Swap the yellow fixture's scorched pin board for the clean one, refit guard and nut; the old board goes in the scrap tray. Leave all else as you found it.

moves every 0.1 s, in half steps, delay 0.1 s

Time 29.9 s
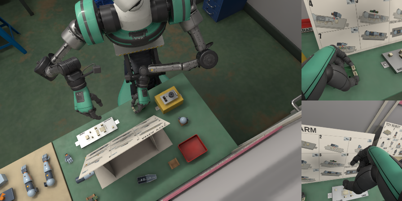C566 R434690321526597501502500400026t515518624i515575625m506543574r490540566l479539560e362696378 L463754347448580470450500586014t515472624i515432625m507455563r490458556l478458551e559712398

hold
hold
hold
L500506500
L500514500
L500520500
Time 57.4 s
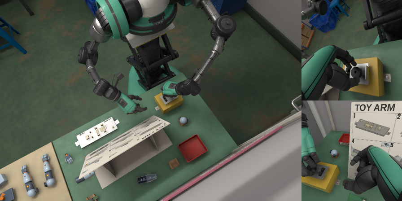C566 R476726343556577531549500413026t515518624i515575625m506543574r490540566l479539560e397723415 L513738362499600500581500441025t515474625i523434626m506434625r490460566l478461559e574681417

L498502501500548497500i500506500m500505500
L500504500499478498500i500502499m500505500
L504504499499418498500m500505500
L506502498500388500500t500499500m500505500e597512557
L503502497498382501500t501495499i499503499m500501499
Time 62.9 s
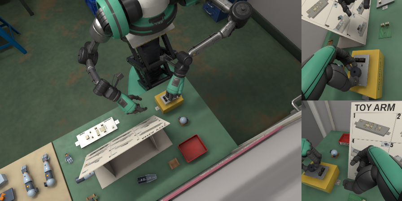C566 R476726343556577531549500413026t515518624i515575625m506543574r490540566l479539560e397723415 L514738361499600501532500595022t514474624i525437626m506438625r491460559l479461554e593675431

L500498503497388500500
L500498503499384498500e425534445
L500500503499384498500t503491498m500506497r499499499l500499499
L498498501499402498500t501496499i499503499m500503499e420530455
L498496501499424498500t499500500i500499500m500499500r500500501l500500501e438514466
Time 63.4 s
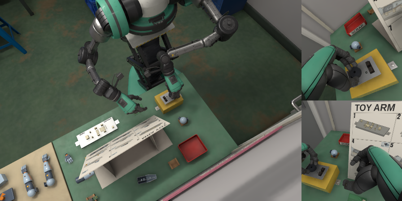C566 R476726343556577531549500413026t515518624i515575625m506543574r490540566l479539560e397723415 L514738362499600500437500578022t514474624i525437626m506438625r490458557l479459552e578684420

L498496501499454498500t500501500r501501501l500501501
Lt501501500i500498500m500498500
L500498503502496499500t501502500i500497500m500498500
L500500503t501504500i500496500m500496500
Lt501502500i500495500m500494500r499500503l500500502
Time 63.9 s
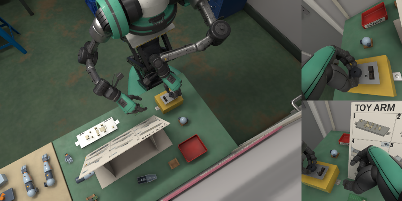C566 R476726343556577531549500413026t515518624i515575625m506543574r490540566l479539560e397723415 L514738362500600500418500557027t513476624i525434626m506435626r491459558l478460553e569686416

Lt501500500i499496500r499500504
L500498500500512500500i499498500m501497500l501501505e510488502
L500498500500552500500r500500502
L502498499502590499500t501499500r500500502l501501504
L501498502503610500500r500500502l500500502e586462546
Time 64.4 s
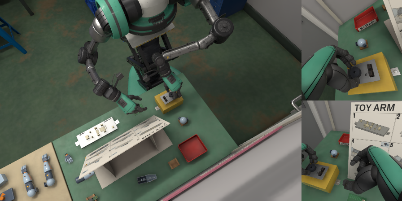C566 R475726343556577531549500413026t515518624i515575625m506543574r490540566l479539560e397723415 L514738362500600500434500575033t514477624i524430626m506430626r490459562l479461557e572684417

L500496500501616502500r500500502l500500502
L498496501500616500500r500500502e573462556
L497494500500614500500r500500502
L500496500501604502500e538458533
L502498499501592502500e523456518
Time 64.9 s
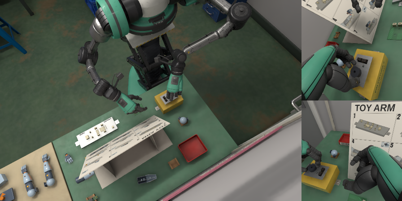C566 R476726343556577531549500413026t515518624i515575625m506543574r490540566l479539560e397723415 L514737362501600501530499596032t515477624i524430626m507429626r490459565l479461560e591675429

L502498499500584503500
L500498497500580503500
L499498498498578501500
L496498498500580500500
L496498498500590500500e469568479
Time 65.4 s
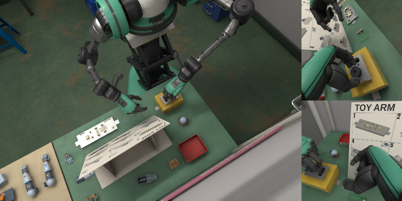C566 R476726343556577531549500413026t515518624i515575625m506543574r490540566l479539560e397723415 L514737362501600500586500550032t515477624i524430626m507429626r490459566l479461560e593670430

L497500500501600502500
L498502501501608502500
L498500501500612500500t500497500i500505500m500504500
L498502501500614497500t500495500i500506500m500506500
L498502501500610497500i500507500e402486439
